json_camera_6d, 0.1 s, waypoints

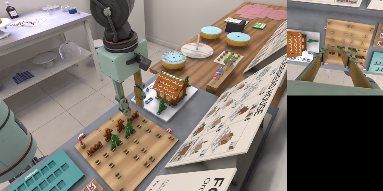R -37 38 623, 9 72 69, -68 55 -49, 52. Base. Camera 1494, -6 -74 -67
{"arm": {"position": [-0.037, 0.038, 0.623], "rotation": [0.729, 0.424, -0.537, -0.678, 0.551, -0.487], "gripper": 0.052}, "base": [0.000, 0.000, 0.000]}

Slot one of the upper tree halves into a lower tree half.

{"arm": {"position": [-0.054, 0.056, 0.620], "rotation": [0.728, 0.429, -0.535, -0.682, 0.525, -0.508], "gripper": 0.052}, "base": [0.000, 0.000, 0.000]}
